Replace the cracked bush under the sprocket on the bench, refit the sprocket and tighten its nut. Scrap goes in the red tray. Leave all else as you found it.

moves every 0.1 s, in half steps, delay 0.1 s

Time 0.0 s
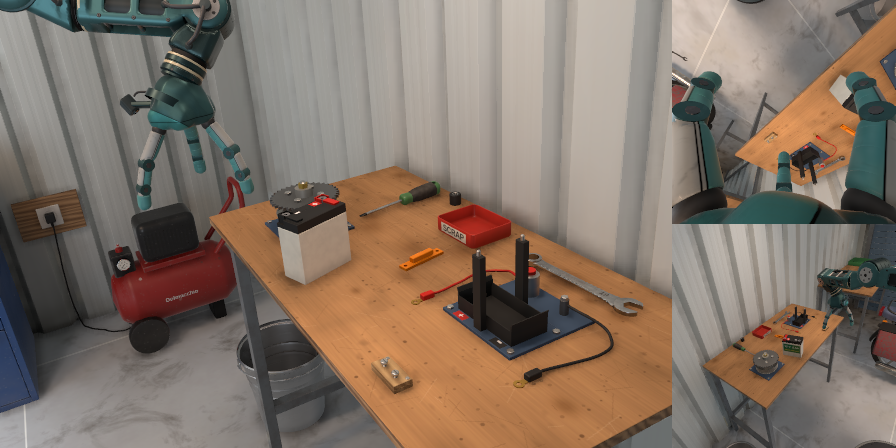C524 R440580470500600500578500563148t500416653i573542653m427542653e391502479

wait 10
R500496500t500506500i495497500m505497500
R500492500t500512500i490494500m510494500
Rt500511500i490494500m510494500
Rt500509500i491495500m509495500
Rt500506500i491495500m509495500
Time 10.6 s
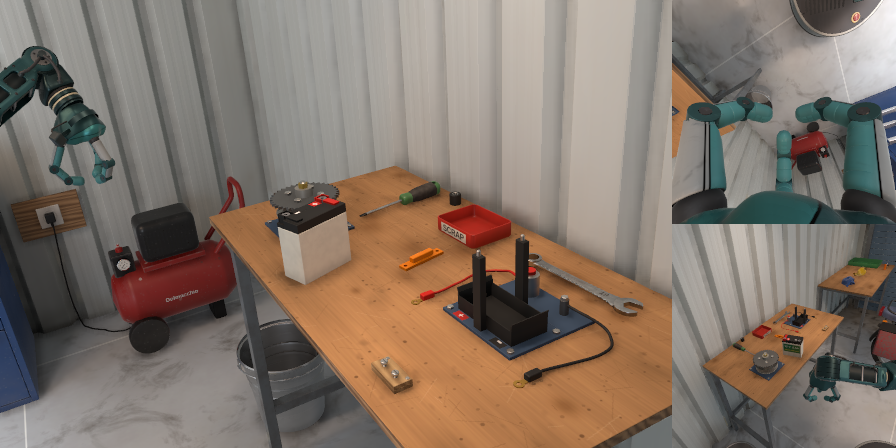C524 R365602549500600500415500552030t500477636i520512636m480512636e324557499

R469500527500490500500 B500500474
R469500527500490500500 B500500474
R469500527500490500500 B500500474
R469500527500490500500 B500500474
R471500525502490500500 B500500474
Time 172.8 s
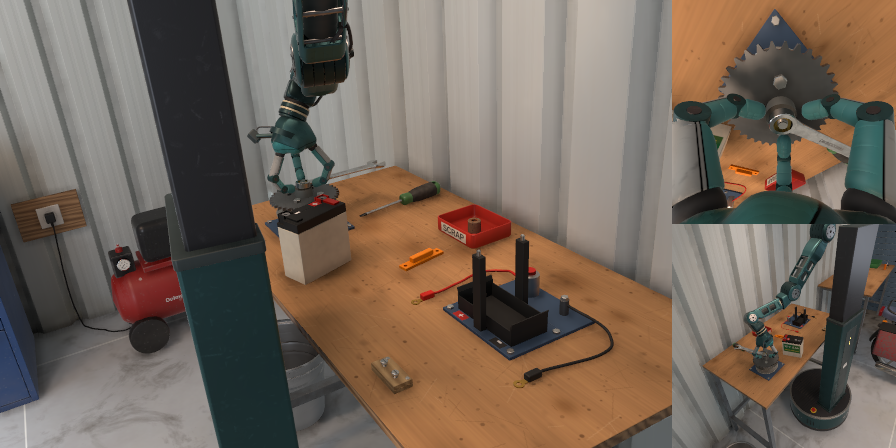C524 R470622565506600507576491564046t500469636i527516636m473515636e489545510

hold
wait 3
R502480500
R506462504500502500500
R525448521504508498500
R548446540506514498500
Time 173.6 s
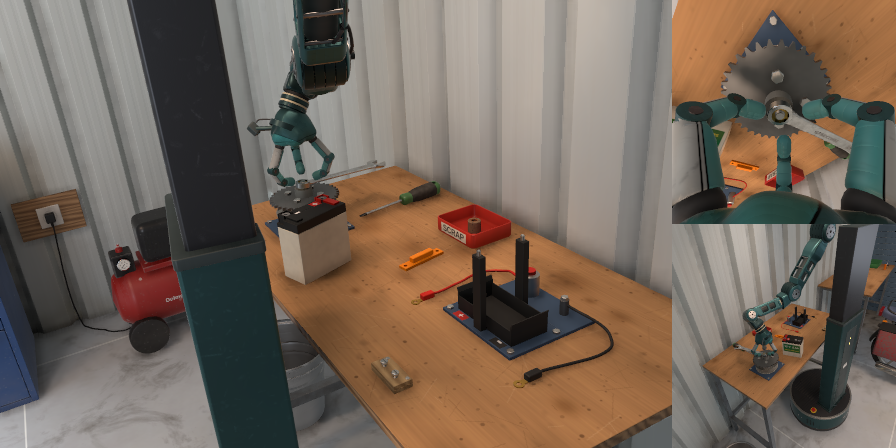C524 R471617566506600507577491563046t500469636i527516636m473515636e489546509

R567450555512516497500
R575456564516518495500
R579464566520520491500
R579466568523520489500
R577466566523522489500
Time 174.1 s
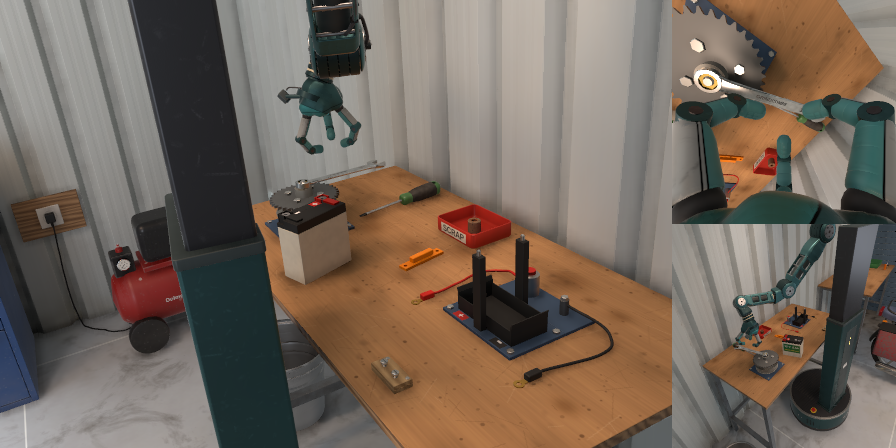C524 R489605582513597519585479548046t500469636i527516636m473515636e496543513

R577466566521524489500
R577468566517526489500
R573470564512528491500
R558476551508524494500
R540484536504518496500
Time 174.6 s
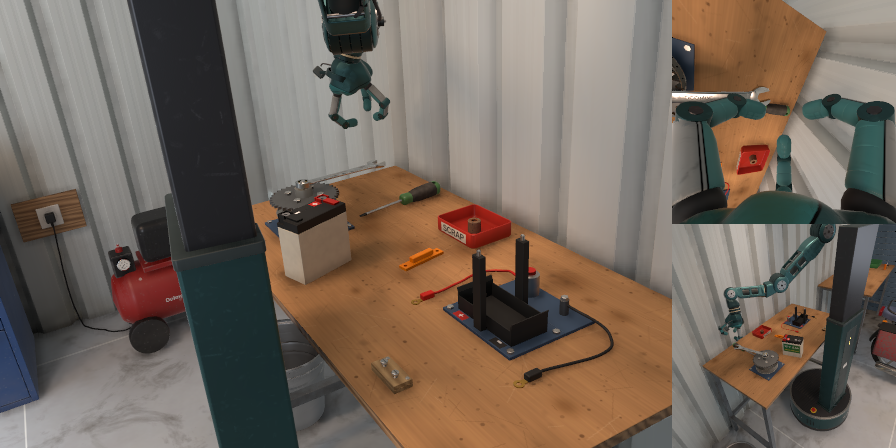C524 R509596599527592528591466523046t500469636i527516636m473515636e503535520

R519492517502510498500
R506494504
R500498498
hold
R500502500
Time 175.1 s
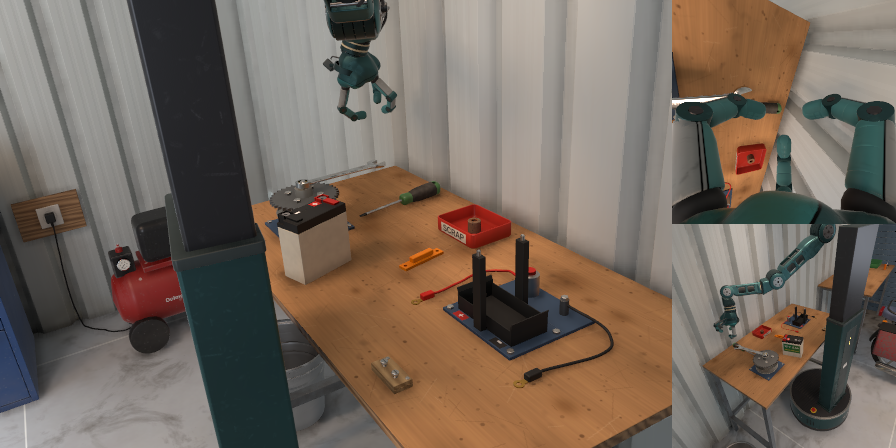C524 R513594602530591528592465517046t500469636i527516636m473515636e505530524

R500510500e500510500
R500524500e500524500
R500540500e500538500
R500550500e500544500
R500554500e500544500
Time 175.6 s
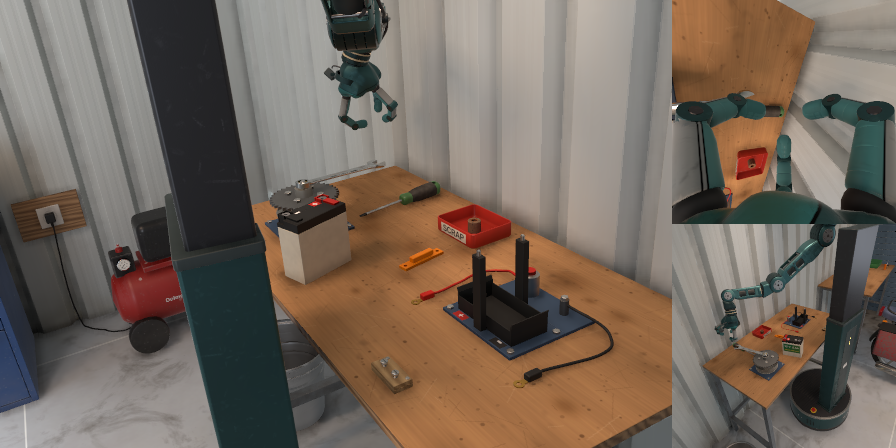C524 R513601602530591528592465518046t500469636i527516636m473515636e505535524

R500548500e500542500
R500540500e500542500
R500540500e500542500
R500542500e500542500
R500534500e500544498
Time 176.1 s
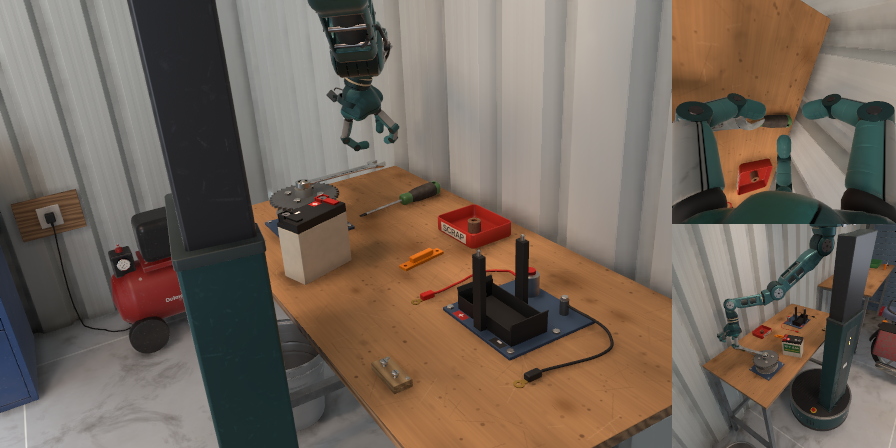C524 R513613602530591528592465518046t500469636i527516636m473515636e505546524

R500520500e500538498
hold
hold
hold
hold
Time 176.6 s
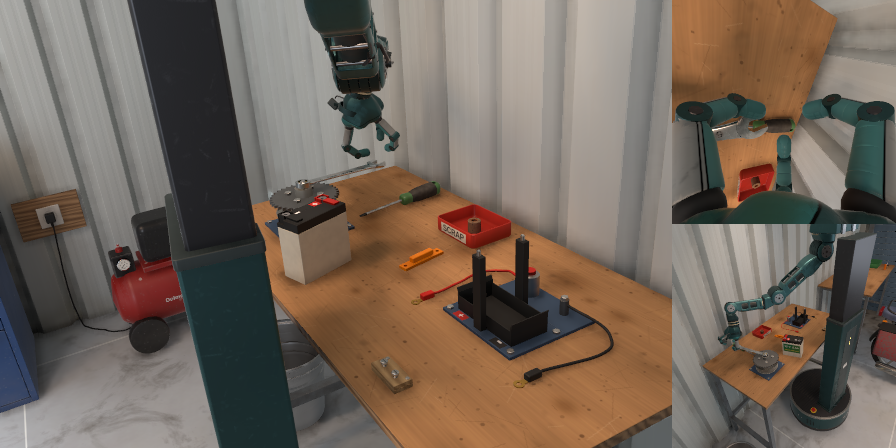C524 R513617602530591528592465517046t500469636i527516636m473515636e505553524

hold
R500514500
R498528500
R498530500
R500526498
R508516490500504502500
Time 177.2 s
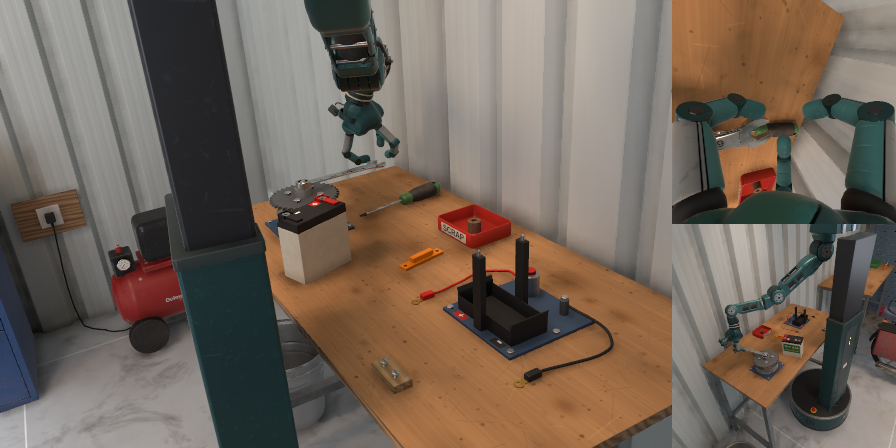C524 R513621602530591528592465517046t500469636i527516636m473515636e505552525

R519506479500510502500
R528498463500518500500
R535498448500522500500
R539496436500526500500
R537492428500530500500
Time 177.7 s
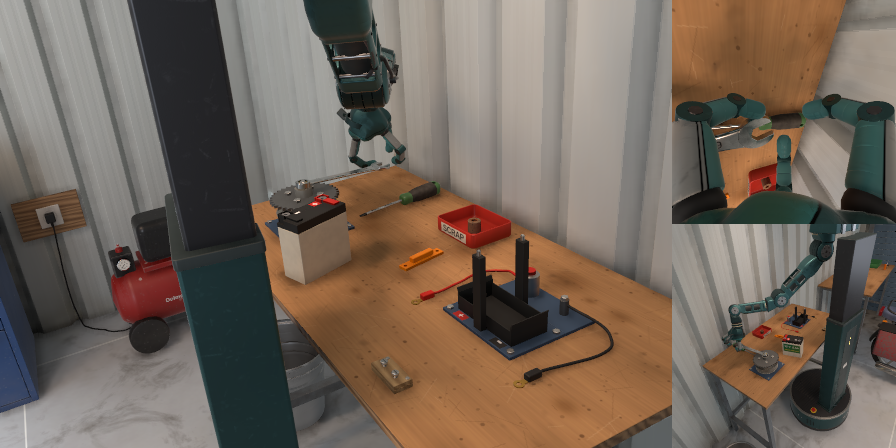C524 R518623596532591524594465507046t500468637i527516636m473515636e506561517

R534490422500530498500
R528492419498530498500
R522494419498530500500
R516496417498530500500
R510500414498530500500
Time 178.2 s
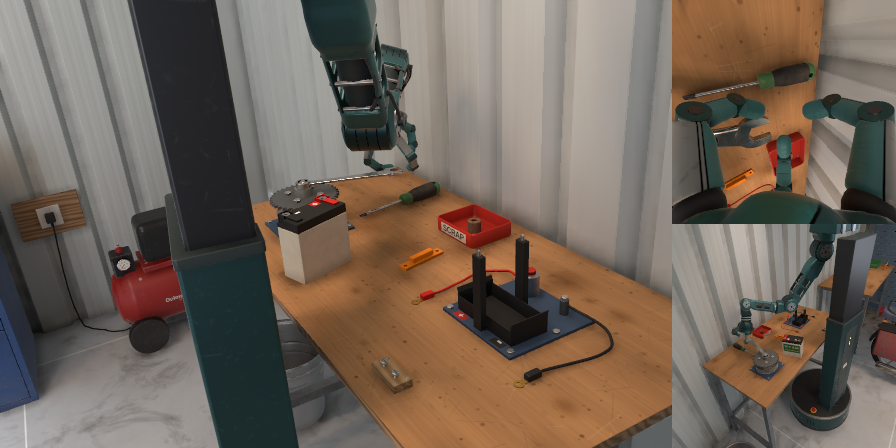C524 R526620576538591515592465481046t500468637i527516636m473515636e507574501

R504502412498528500500t500502499
R496502414498528500500
R490502413498528500500
R486502417498528500500
R482504423496526500500
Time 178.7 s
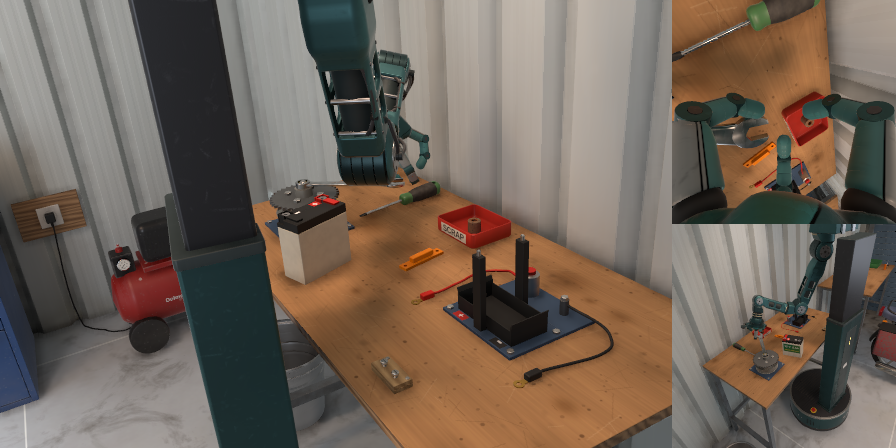C524 R527620556540592505583466457047t500468637i527516636m473515636e504582484

R479504433496520500500t500503499
R481502445498516500500
R482502455498512500500
R484504461496508500500
R486504467496506500500
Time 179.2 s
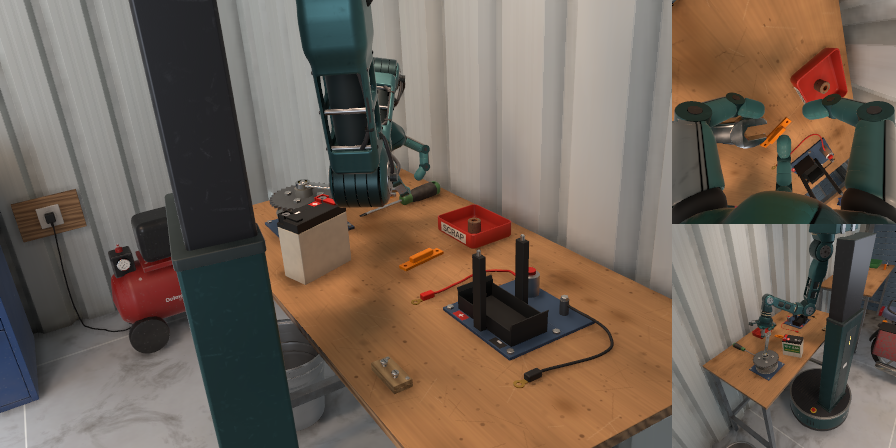C524 R523620542540592497573466441047t500467637i527516636m473515636e501586473

R487504471496504500500t500504498
R489502479498500500500
R493504486
R495504488t500505498
hold
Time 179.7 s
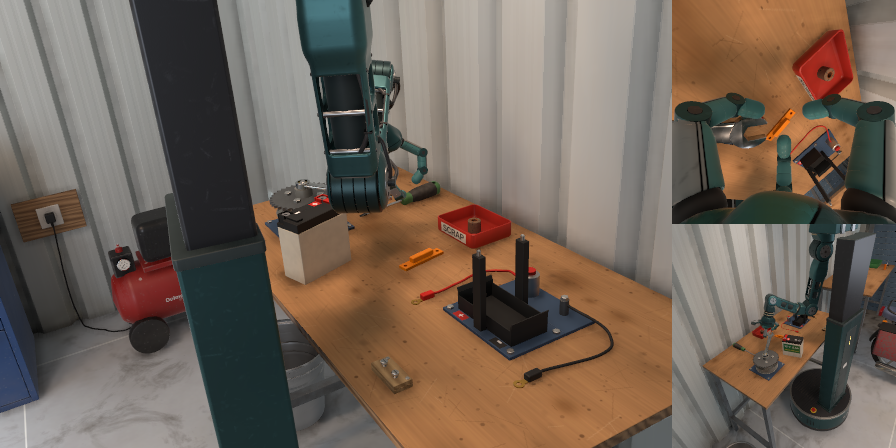C524 R522620538540591495570466437047t500468637i527516636m473515636e500586470

hold
R493504484
R491504480496498500500
R489504477496500500500
R489502479498500500500
R489502479498500500500t500505499
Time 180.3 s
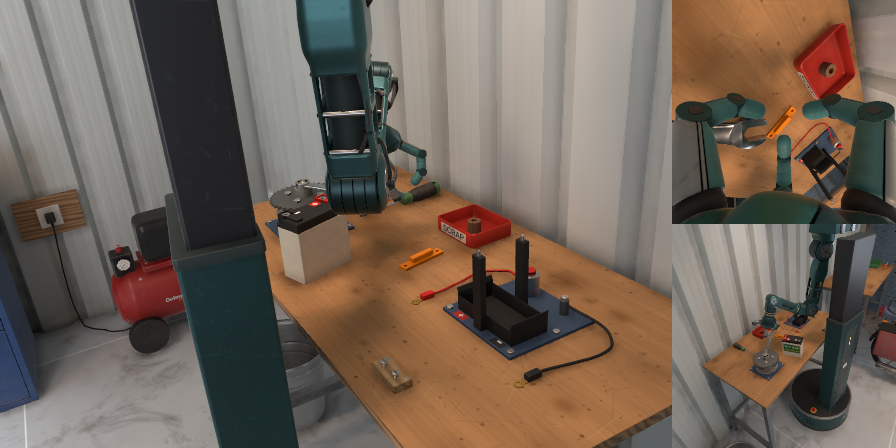C524 R521620537540591493569465436046t500468636i527516636m473515636e499586469

R489502479498500502500
R489504479498500502500
R489504479498500500500
R489502477496500500500
R489504477496500500500
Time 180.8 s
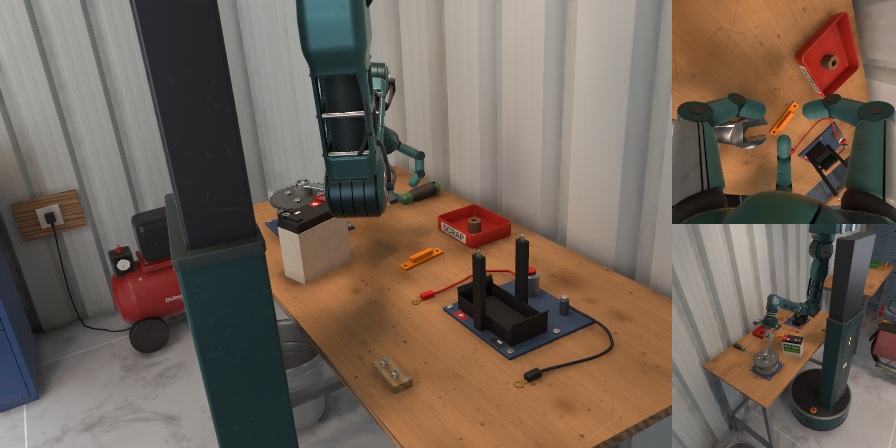C524 R520620535540591493566466433046t500469637i527516636m473515636e499587467

R487504477
R487504477498500500500
R489504479t500504499
R489504479498500502500
R487502479496500502500
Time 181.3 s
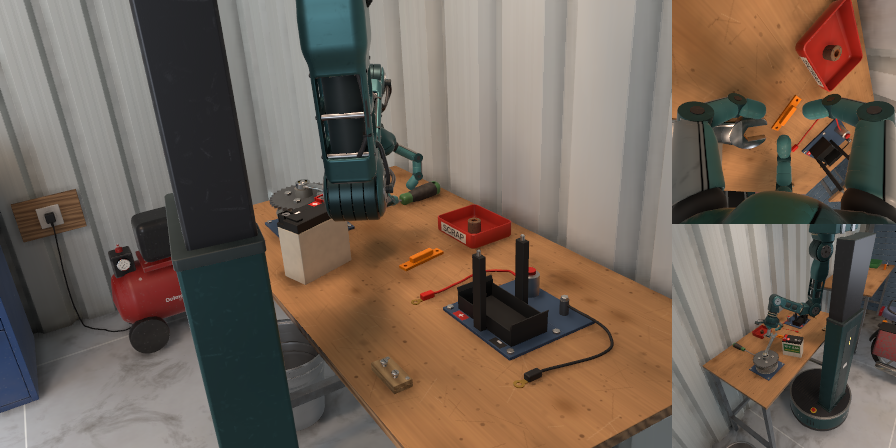C524 R518620532539591491564466431046t500469637i527516636m473515636e498587465

R487502479496500500500
R487504479
R487504479498498500500
R487504479498500500500
R487504479
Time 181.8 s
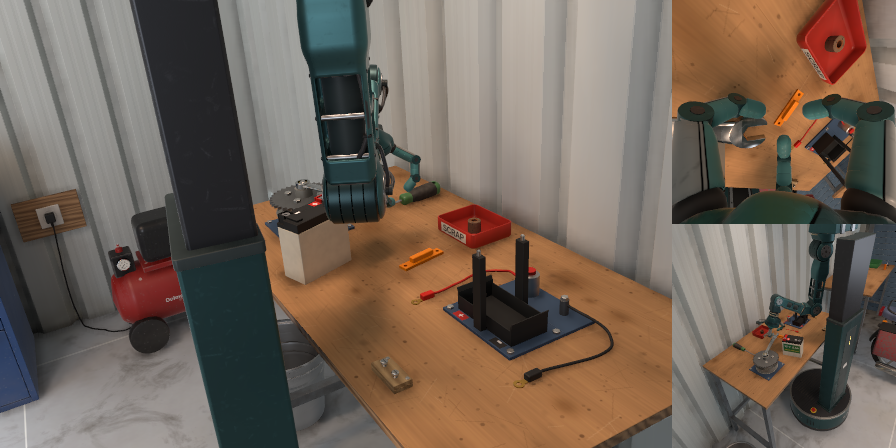C524 R517620530539591490561466429046t500469637i527516636m473515636e498587463

R487504479496500502500
R485504479496500502500
R483504477t500504498
R498498496500500500500
R498498496t500504498
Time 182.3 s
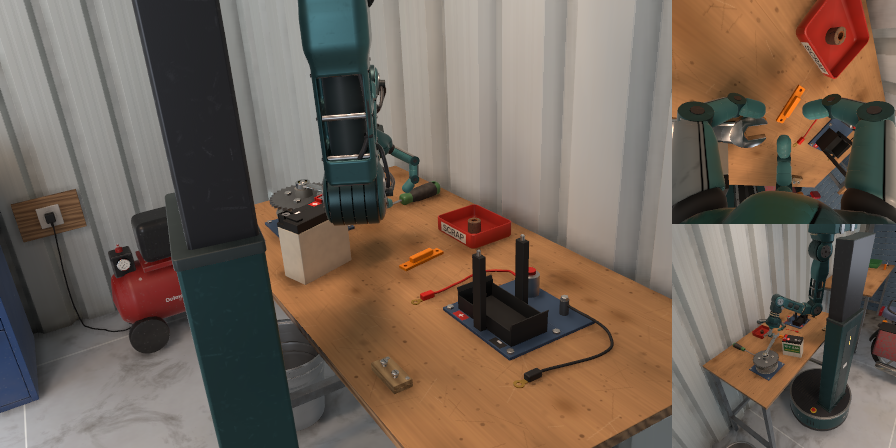C524 R516620529538592488558466426046t500468638i527516636m473515636e498587462

hold
hold
hold
Rt500503498
hold
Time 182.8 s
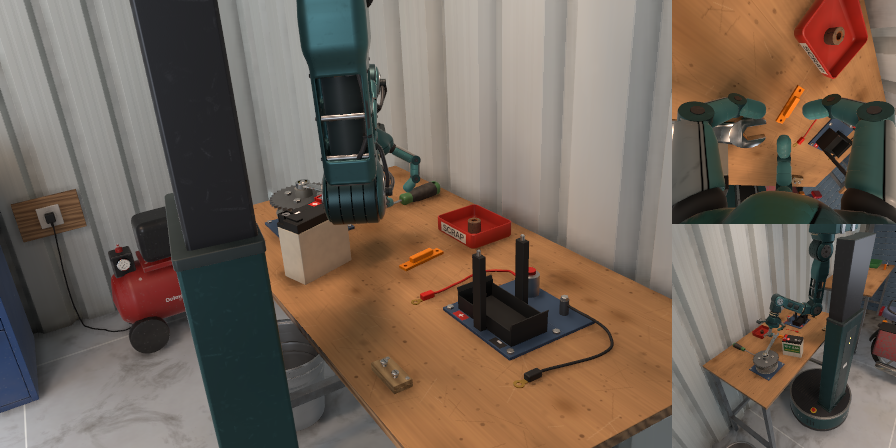C524 R516620529538592488558466426046t500469637i527516636m473515636e498587462

R494500496
R496500498500494500500
R500500500
R502500504500492500500
R504500508500492500500
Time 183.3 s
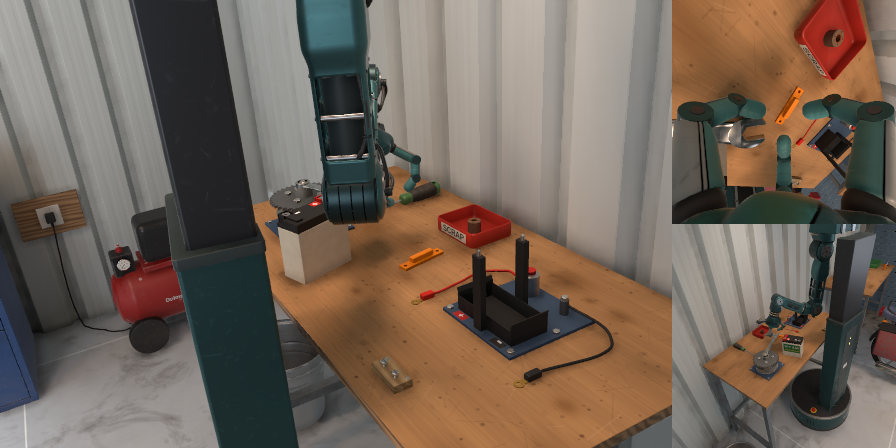C524 R517619529539591489559466427046t500469637i527516636m473515636e498587462

R508500510500492500500t500502499
R507500512500492500500
R507498512500492500500
R499486512
R489470514t500498500
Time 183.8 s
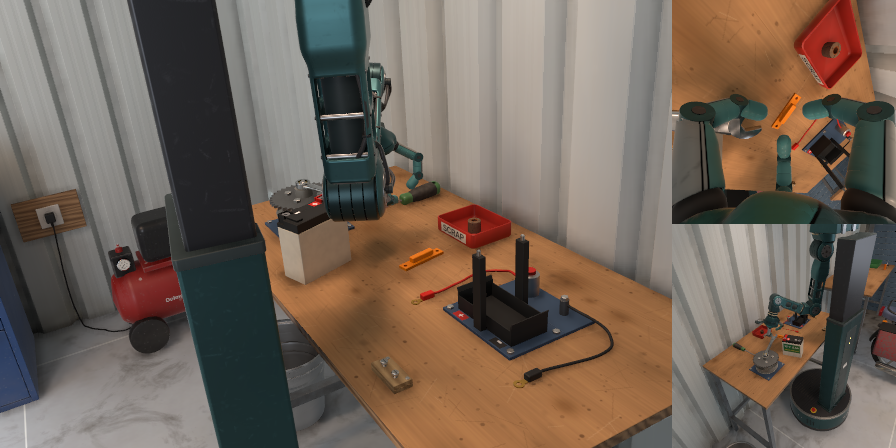C524 R518619532539591491563466430045t500471636i527516636m473515636e498587465

R467464526502500506500
R442466543503500512500
R425474557503500516500
R419482560505500520500
R417488562507500526500
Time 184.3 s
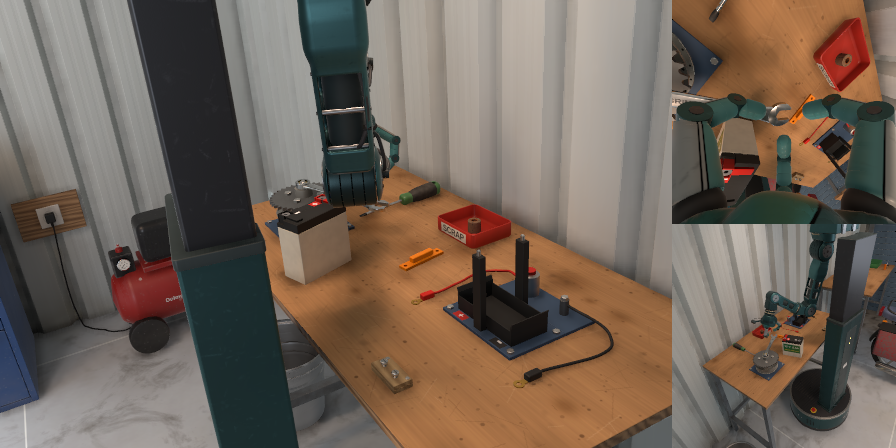C524 R505611542531595493566473430046t500469636i527516636m473515636e498585475

R419490560509502528500
R419490560509502528500
R419492560509500528500
R419500558507500524500
R421508556505500518500
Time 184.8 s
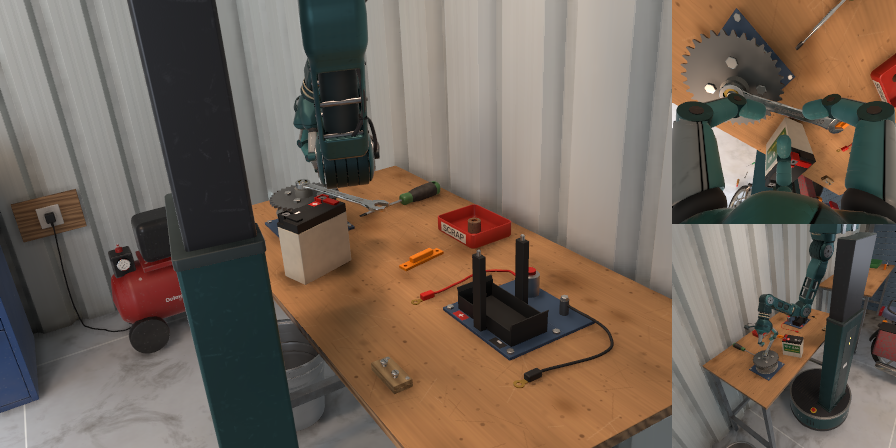C524 R483609558507600499569494428046t500469636i527516636m473515636e495582487

R440518543504500510500
R465526526504500506500
R485522511
hold
R500502500
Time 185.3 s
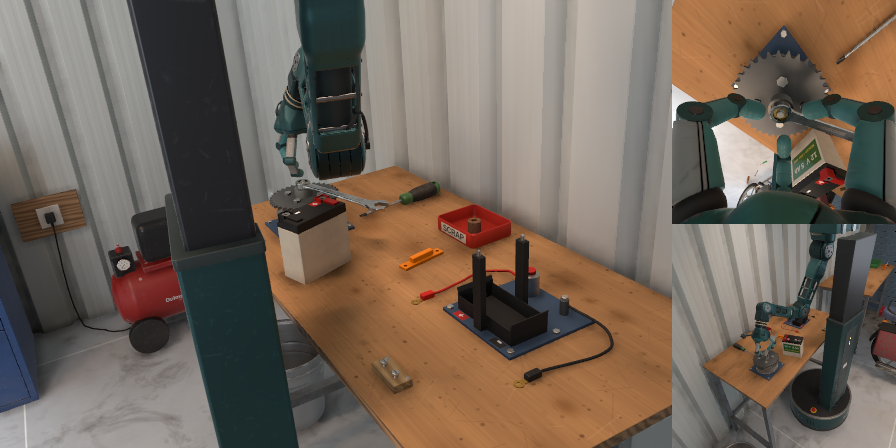C524 R471614566500600501569501428046t500469636i527516636m473515636e492579492

hold
hold
hold
hold
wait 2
R500506498498496500500
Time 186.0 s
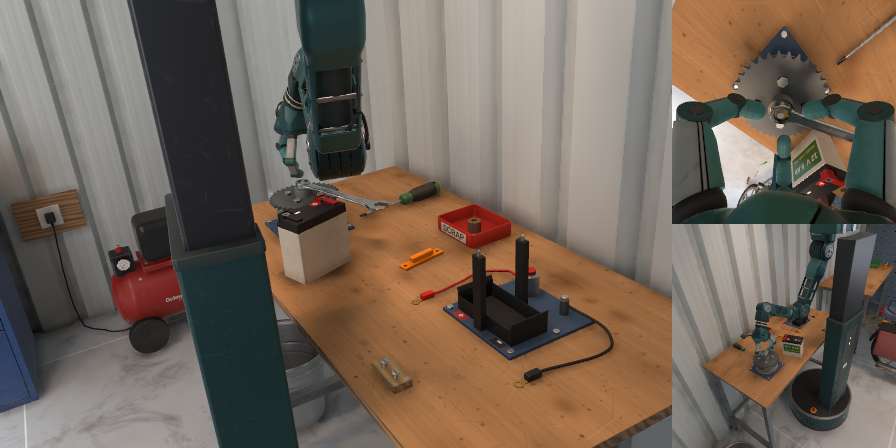C524 R471614566500600502569501428046t500469636i527516636m473515636e492580491

R498512494496492500500
R496516494496488500500
R494518494496488500500
R496516494498490500500
R496516494498490500500
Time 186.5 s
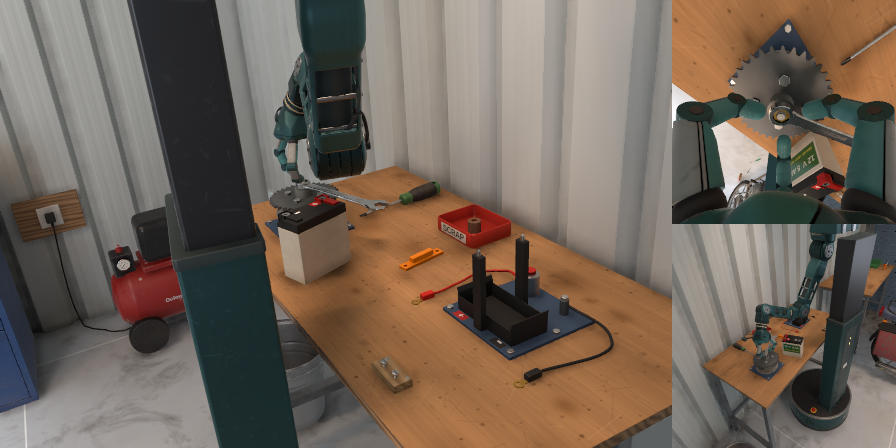C524 R471617565500600499575499433046t500469636i527516636m473515636e492579492

R498518496
R500518498
R500512500
R500504500
hold
